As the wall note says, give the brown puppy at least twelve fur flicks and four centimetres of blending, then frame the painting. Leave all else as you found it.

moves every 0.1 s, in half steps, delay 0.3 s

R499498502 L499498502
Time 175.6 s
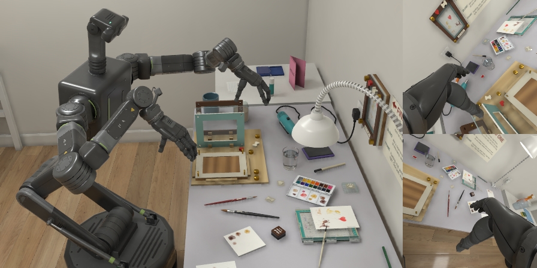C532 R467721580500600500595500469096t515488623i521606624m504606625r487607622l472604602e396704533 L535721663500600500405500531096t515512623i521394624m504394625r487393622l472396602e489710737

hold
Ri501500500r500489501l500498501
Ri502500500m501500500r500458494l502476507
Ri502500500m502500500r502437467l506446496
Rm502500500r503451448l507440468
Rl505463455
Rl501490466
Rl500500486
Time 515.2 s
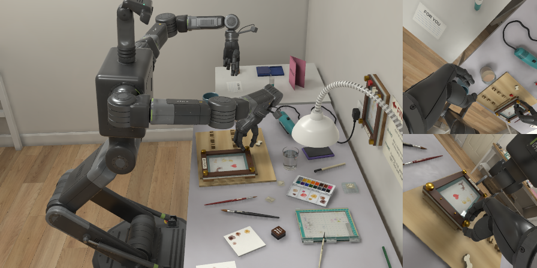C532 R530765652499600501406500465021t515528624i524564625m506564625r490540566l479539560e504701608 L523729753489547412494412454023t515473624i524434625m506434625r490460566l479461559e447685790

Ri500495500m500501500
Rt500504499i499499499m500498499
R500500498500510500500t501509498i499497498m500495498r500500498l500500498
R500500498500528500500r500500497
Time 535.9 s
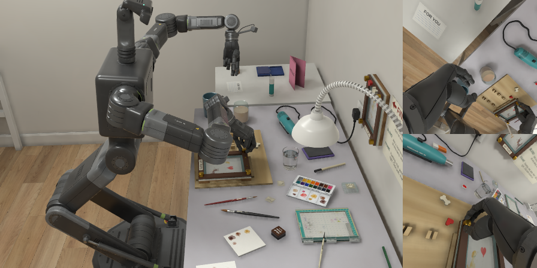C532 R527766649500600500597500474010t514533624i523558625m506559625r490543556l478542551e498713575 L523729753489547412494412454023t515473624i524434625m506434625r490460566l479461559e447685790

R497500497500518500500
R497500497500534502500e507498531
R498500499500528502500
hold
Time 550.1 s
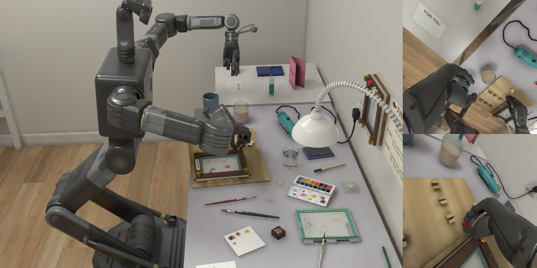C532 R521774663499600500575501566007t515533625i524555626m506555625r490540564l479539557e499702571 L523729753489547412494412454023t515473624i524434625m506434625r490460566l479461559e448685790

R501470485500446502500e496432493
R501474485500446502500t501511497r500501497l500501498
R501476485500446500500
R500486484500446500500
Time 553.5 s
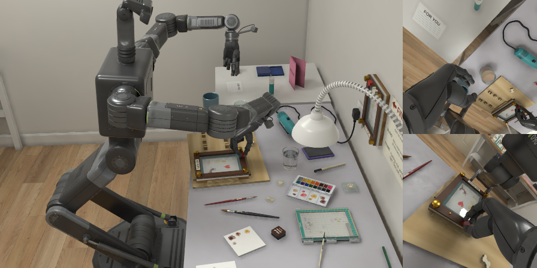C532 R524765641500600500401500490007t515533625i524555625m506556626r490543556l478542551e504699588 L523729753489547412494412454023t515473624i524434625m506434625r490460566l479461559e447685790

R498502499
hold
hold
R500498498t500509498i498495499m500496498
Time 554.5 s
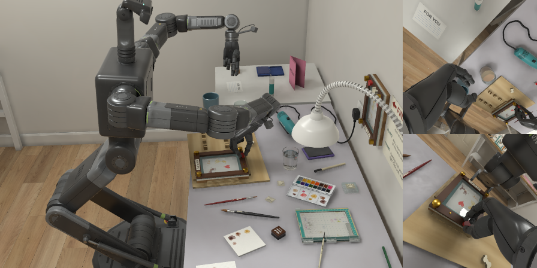C532 R524766641500600499401500490010t514531625i524556625m506556625r490543556l478542551e504699588 L523729753489547412494412454023t515473624i524434625m506434625r490460566l479461559e447685790

R498494500502504500500t501499499i500504500m500504500r500500503
R500478502502522500500t500496499i500508500m500507500r500499504l501498503
R501464506500544500500t500498499l501497504e498484474
R505468513500576500500t500499500r500497504l501499505e494486456
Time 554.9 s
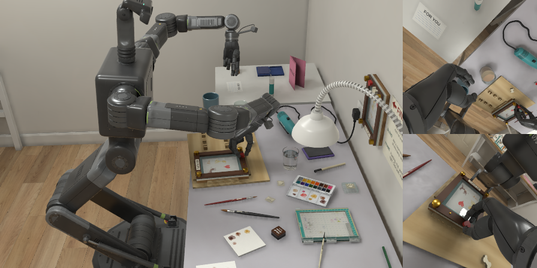C532 R524766641500600500400500490018t515528625i524560625m506561625r490543556l478542552e504699588 L523729753489547412494412454023t515473624i524434625m506434625r490460566l479461559e447685790

R507480521500602500500r500498504l500500504e488496439
R511486528500614500500r500500502e482500430
R512490532502614500500r500500502l500500502e480494431
R512492534502616500500r500500502e479486435
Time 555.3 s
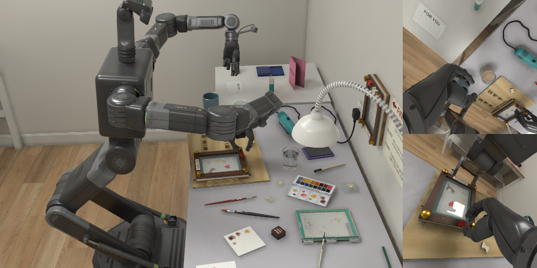C532 R525761643500600499405501530025t515526624i524566625m506566625r490540562l479539556e504697583 L523729753489547412494412454023t515473624i524434625m506434625r490460566l479461559e447685790

R512494534502612500500e482474447
R509496531502600500500r500500502e485458462
R508496525501586498500e495442487
R507496521501576498500e499426506
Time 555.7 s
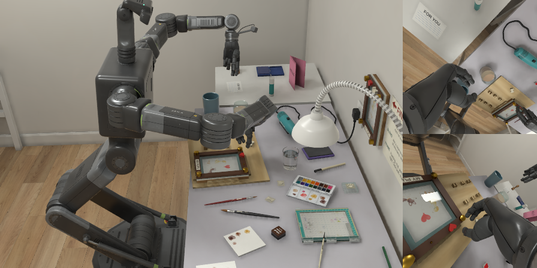C532 R528759650500600499457501590025t515527625i524567625m506566625r490540564l478539559e500696569 L523729753489547412494412454023t515473624i524434625m506434625r490460566l479461559e447685790

R504498519502562500500
R504498516502552500500
R503502512500548500500e506438542
R502500510500546500500e503460532
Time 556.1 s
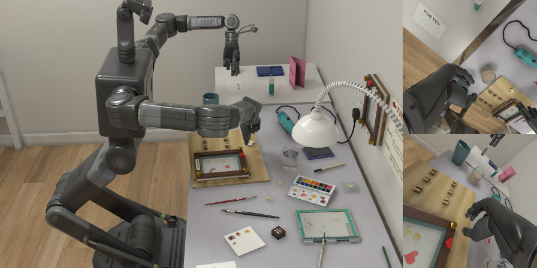C532 R530759655500600499516501599025t515527625i524567625m506566625r491540566l478539559e498684565 L523729753489547412494412454023t515473624i524434625m506434625r490460566l479461559e447685790

R501500512500548500500e505506513
R504498518500560500500e510556498
R506506519500574500500e515588505
R513504522501586498500
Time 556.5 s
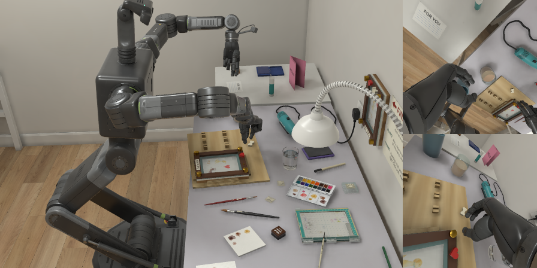C532 R531759658500600499547501588025t515527625i524567625m506566625r491540566l478539559e499672572 L523729753489547412494412454023t515473624i524434625m506434625r490460566l479461559e447685790

R515502527501598498500
R512508532500610498500e525536601
R510508533500614498500e521530625
R509508531500610498500e511530627
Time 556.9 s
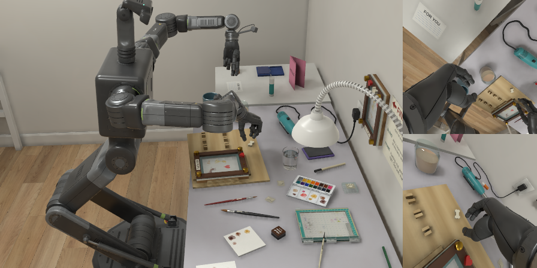C532 R533761662499600500586501550025t515527625i524567625m506566625r491540566l478539559e501685573 L523729753489547412494412454023t515473624i524434625m506434625r490460566l479461559e447685790

R507506523500592500500e500530609
R504506516498566500500e495534577
R499502506498534500500e495526540
hold
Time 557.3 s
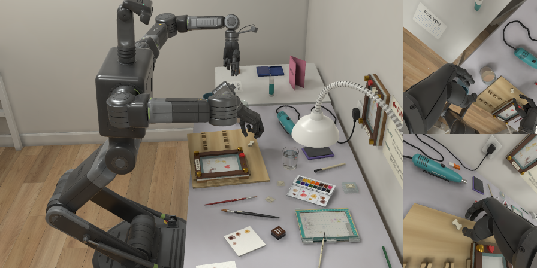C532 R535763669500600501597500475025t515527625i524567625m506566625r491540566l478539559e505692596 L523729753489547412494412454023t515473624i524434625m506434625r490460566l479461559e447685790

hold
hold
hold
hold
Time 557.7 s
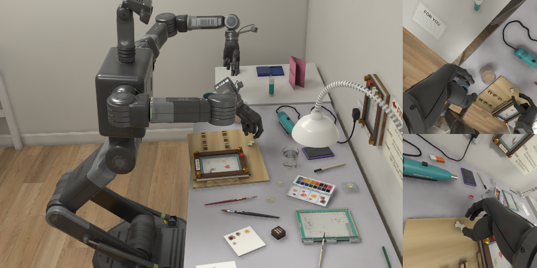C532 R536763671500600500589500454025t515527625i524567625m506566625r491540566l478539559e505697605 L523729753489547412494412454023t515473624i524434625m506434625r490460566l479461559e447684790

hold
R500524500e497534503
R500550502e491568504
R498556500e486574503
R498538500t500504500i500497500m500497500e488554501
R498518499t500506500i500495500m500495500e492530502
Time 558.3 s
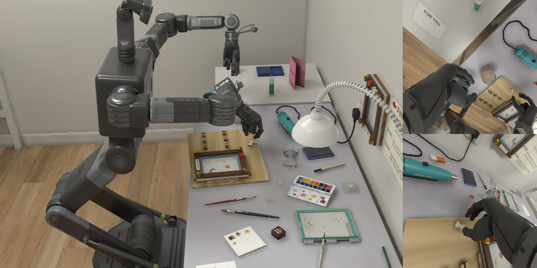C532 R536763671500600500589500454025t515527625i524567625m506566625r491540566l478539559e505699605 L523729753489547412494412454023t515473624i524434625m506434625r490460566l479461559e447685790

Rt500506500i500495500
Rt500506500i500495500m500495500
R499502496t500507499i500495500m500495500
Rt500508499i500495500m500495500
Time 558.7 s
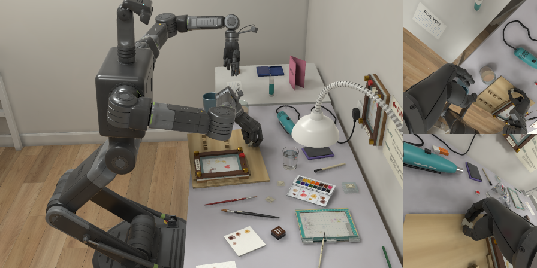C532 R536774672499600500589500455020t515529625i524564625m506564625r491540566l478539559e503711606 L523729753489547412494412454023t515473624i524434625m506434625r490460566l479461559e447685790

Rt500509499i500494500m500495500
Rt500507498i499499499m500499499
Rt501511497i499497499m500498498r500500498l501500499
Rt501513496i499497498m500497498r500500497l501500497
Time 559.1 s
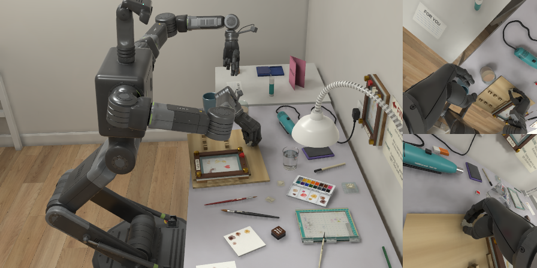C532 R536773672499600500589500455013t515531625i524558626m506558626r491540566l478539559e502711605 L523729753489547412494412454023t515473624i524434625m506434625r490460566l479461559e448685790

R499498496
R500470492500498498500t501513496i499495498m500495498r500500497l501500497e502494491
R498438482500492498500r499500497
R490426449502482500500l500500498
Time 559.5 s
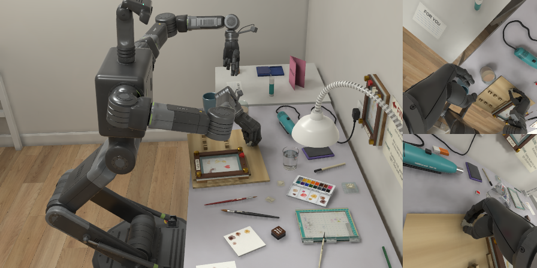C532 R536773672499600500589501455011t515531625i524558626m506558625r491540565l479539558e502711605 L523729753489547412494412454023t515473624i524434625m506434625r490460566l479461559e448685790

R482436414500470500500t501511497r500500497l500500498
R477458384500462500500e491466356
R473480373500460500500r500501497l500501498
R471498367500458502500
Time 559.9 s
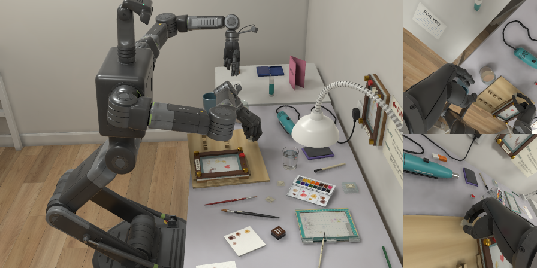C532 R535764667500600500592500460010t515533625i524558625m506558625r490540561l479539555e504708598 L523729753488547412494412454023t515473624i524434625m506434625r490460566l479461559e448685790

R475504372500458502500
R477508392500464500500i499494498r500501499l500501499
R483508418500472500500
R490504455
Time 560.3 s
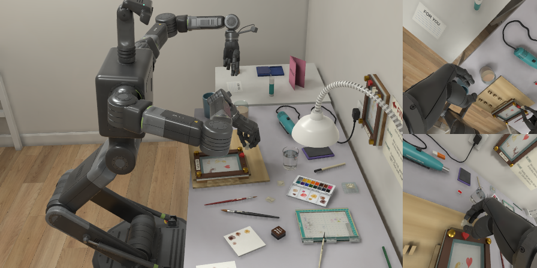C532 R530759642500600500599500488010t515533625i524558625m506557625r490541558l479540552e497702566 L523729753489547412494412454023t515473624i524434625m506434625r490460566l479461559e447685790

Rr499501499l500501499
hold
R500498500500500500500
hold
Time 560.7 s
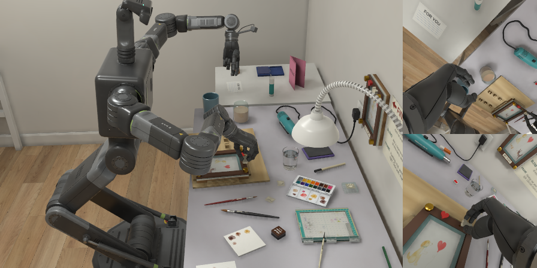C532 R526760625500600500600500508010t515533625i524558625m506557625r490541557l478541551e484701545 L523729753489547412494412454023t515473624i524434625m506434625r490460566l479461559e447685790

hold
hold
hold
hold
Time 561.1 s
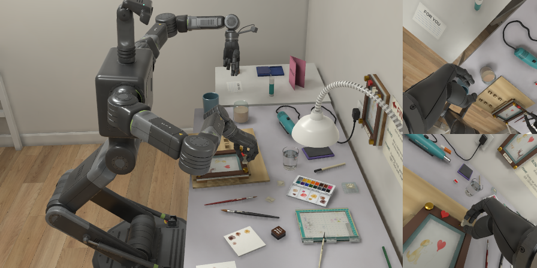C532 R526761625500600500600500508010t515533625i524558625m506557625r490542556l478542551e484701545 L523729753489547412494412454023t515473624i524434625m506434625r490460566l479461559e447685790

R496514509500496500500
R493528516500492500500
R495526513
R499512502
R500504498
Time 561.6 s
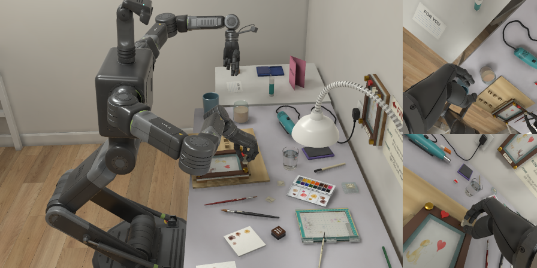C532 R526761625500600500600500508010t515533625i524558625m506557625r490542556l478542551e485702546 L523729753489547412494412454023t515473624i524434625m506434625r490460566l479461559e448685790

R498502499
Rt503511497r500501500
R497502497
R497502497
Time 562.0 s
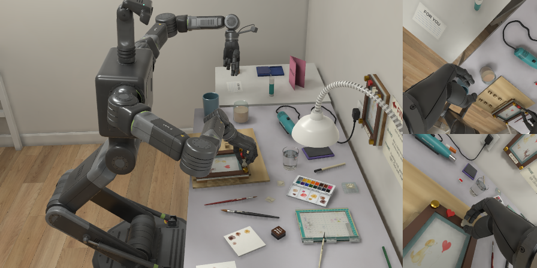C532 R526765627500600500599500512010t515533625i524558625m506557625r490542556l478542551e485704547 L523729753489547412494412454023t515473624i524434625m506434625r490460566l479461559e448685790

R498504499
hold
hold
hold
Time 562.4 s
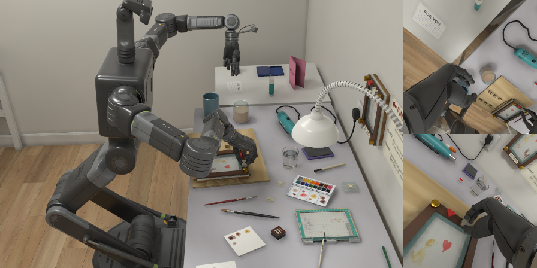C532 R526766627500600500599500512010t516533625i524559626m506557625r490543556l478542551e485704547 L523729753489547412494412454023t515473624i524434625m506434625r490460566l479461559e447685790

R500500498t500506498i499497499m500498499
R500498498t499500500i500499500m500499500
Rt500499500i500501500m500501500
R498498499t500499500i500502500m500502500
Rt500498500i500503500m500503500
Rt500498500i500503500m500503500
Ri500503500m500503500r500499501l500499501
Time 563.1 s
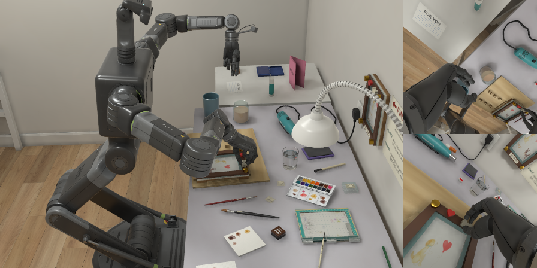C532 R526766627500600500599500512013t515531625i524560626m507558625r490543556l478542551e485705547 L523729753489547412494412454023t515473624i524434625m506434625r490460566l479461559e448685790

R500492498t500500499m500503500r500498504l501497503
R500470498r500499503l501498506
R497450495501496494500t500501500i499500500r500499507l501499503e495472489
R493452479506484474500r500499505l500500502e466480459
R488466466511472457500i500499500r500499505l500500502
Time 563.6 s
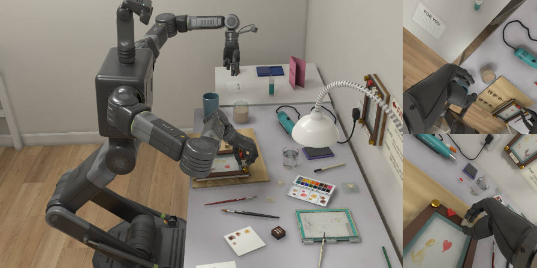C532 R526766627500600500599500512018t515529625i524563626m507561625r490542557l478541551e485704547 L523729753489547412494412454023t515473624i524434625m506434625r490460566l479461559e448685790

R486482464511472457500r500500502
R488490474508478465500r500500502
R493498487506486480500r500500501l500500502
R497498497
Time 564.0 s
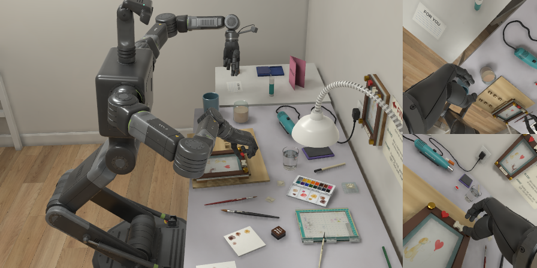C532 R525757624516599504596484521018t515530625i523563626m507563625r490540564l478540556e478701539 L523730753488547412494412454023t515473624i524434625m506434625r490460566l479461559e448685790

Rl501500501
Rl501500501
Ri500501500
Rt517507499i501510501m500507503r500500502
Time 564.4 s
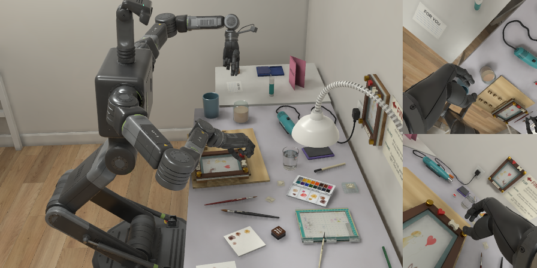C532 R524756621531594511589467531018t515530625i524563626m507563625r490540566l478540558e469704532 L523729753489547412494412454023t515473624i524434625m506434625r490460566l479461559e447685790

Rt540524490i503543497m500524506r500499517l501497506
Rt547542475i503561485m499565495r496528548l496509531
Rt531553461i501559475m498575480r492580544l486544543
Rt502551458i500538475m498552478r493598512l480580519
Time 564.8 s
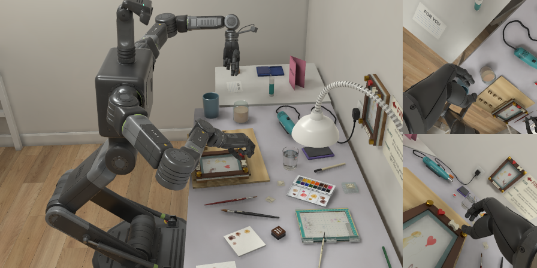C532 R524756621531595511589467531020t526534625i525570627m507568627r490540568l479539560e469704532 L523729753489547412494412454023t515473624i524434625m506434625r490460566l479461559e447685790

Rt488534473m498521485l484571494
Rt496512487i499506495m499506494l491535485
Rt498499502i496489511m499493506r501503497l497507494
Rt497484511i490458527m499453519r501477513l500491506
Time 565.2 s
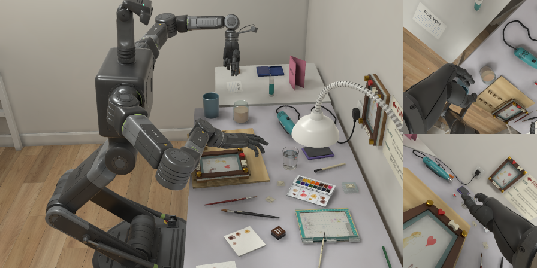C532 R524756621531595511589467531032t565595581i527639602m505644611r482626612l462600602e469704532 L523729753489547412494412454023t515473624i524434625m506434625r490460566l479461559e448685790

Rt486471514i491427527m500411499r504426510l508458514
Rt475459506i496428513m502413460r507408472l518427493
Rt468458494i500448499m503450452r506435449l517436465
Rt478473493i501477496r503477460l519471458
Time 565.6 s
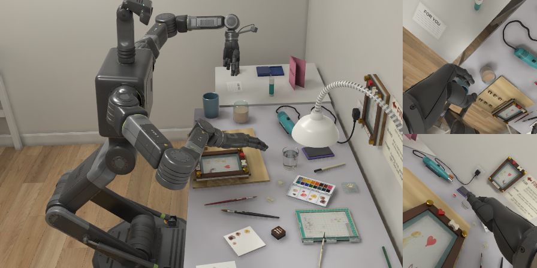C532 R524756621531595511589467531016t559597581i522626613m504631620r483632608l457616592e469704532 L523729753489547412494412454023t515473624i524434625m506434625r490460566l479461559e447685790

Rt489487495i500496499l506495478
Rt493497496i500498500m500500495r500500494l501499493
Rt497499498l500500497
Rt497498499
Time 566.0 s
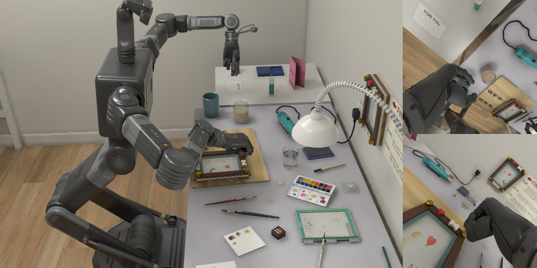C532 R524756621531595511589467531000t527547583i517550625m506544579r490540571l478539564e469704532 L523729753489547412494412454023t515473624i524434625m506434625r490460566l479461559e447685790

hold
Ri500499500
hold
Ri500499500
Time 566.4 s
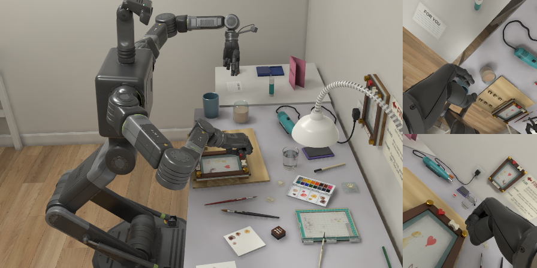C532 R524756621531595511589467531000t521545580i517548624m506544575r490540566l478539560e469704532 L523729753489547412494412454023t515473624i524434625m506434625r490460566l479461559e447685790

hold
R498502500
R495518515
R494532528
R495538524
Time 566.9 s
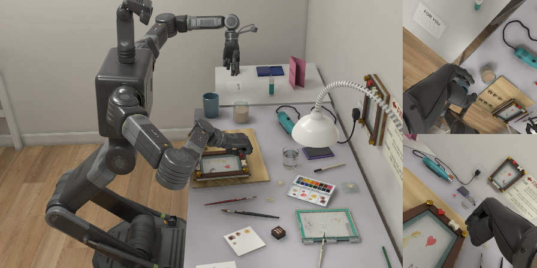C532 R524756621531595511589467531000t521544580i517547624m506544575r490540566l478539560e469704532 L523729753489547412494412454023t515473624i524434625m506434625r490460566l479461559e447685790

R498534511
R499528502e506510509
R498520500e504506507
R498516499i500501500
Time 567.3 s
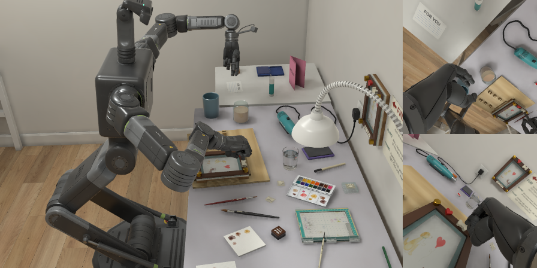C532 R524762626531595511589468531000t521544580i517547624m506544575r490540566l478539560e472708536 L523729753489547412494412454023t515473624i524434625m506434625r490460566l479461559e447685790

R497524497
R499530496
R499534496i500502501
R497534497
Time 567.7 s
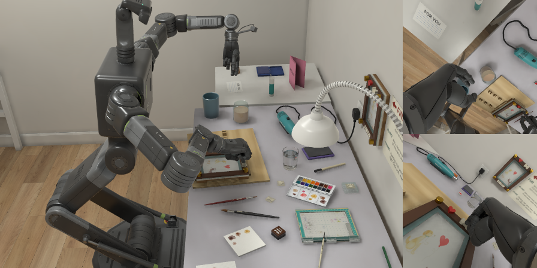C532 R524765626532594511589466530000t521544580i517547624m506544575r490540566l478539560e473710537 L523729753489547412494412454023t515473624i524434625m506434625r490460566l479461559e448685790

R497526497
R500502498
R501478506
R500470535e538490530
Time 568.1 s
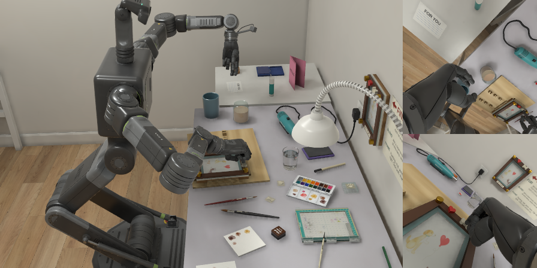C532 R524765626533594512588465530000t521544580i517548625m506544575r490540566l478539560e472711537 L522729753489547412494412454023t515473624i524434625m506434625r490460566l479461559e448685790

R494476563i500499500e556504555
R492502565e551520560
R493518551
R496524526
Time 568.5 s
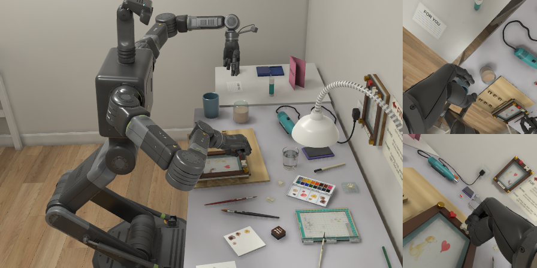C532 R524762629531594511589467530000t521544580i517549625m506544575r490540566l478539560e475710539 L523729753489547412494412454023t515473624i524434625m506434625r490460566l479461559e448685790

R497520507
R499516496i500499500
R499524496
R499530496
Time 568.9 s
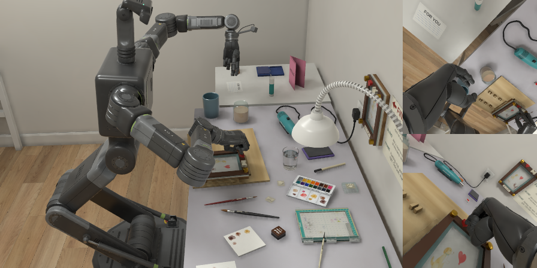C532 R523765640531595511589467531000t521544580i517548625m506544575r490540566l478539560e483714548 L523729753489547412494412454023t515473624i524434625m506434625r490460566l479461559e447685790

R499534496
Ri500501500
R499526496i500502501
R499502496i500501500
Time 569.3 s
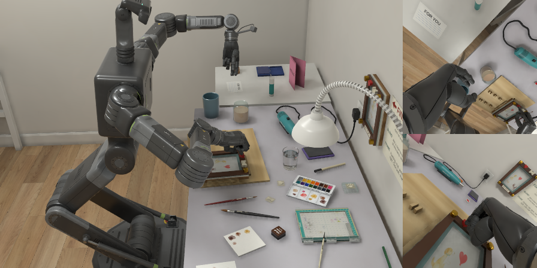C532 R523765640533594512589465530000t521544580i517547624m506544575r490540566l478539560e483716548 L522729753489547412494412454023t515473624i524434625m506434625r490460566l479461559e448685790

R501474485e504472491
R506458447i500501500e478452456
R506452412i499502501e444444425
R505464406e431452424
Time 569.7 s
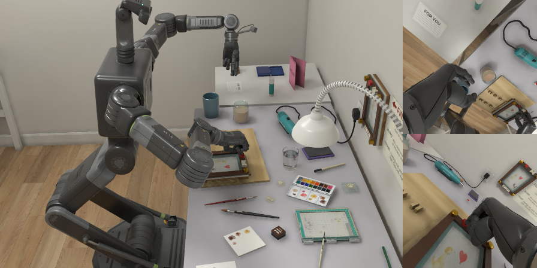C532 R523765640531594511589467530000t521544580i517547624m506544575r490540566l478539560e483716548 L523729753489547412494412454023t515473624i524434625m506434625r490460566l479461559e448685790

R503474425500500500500
R503488458
R501494487
hold
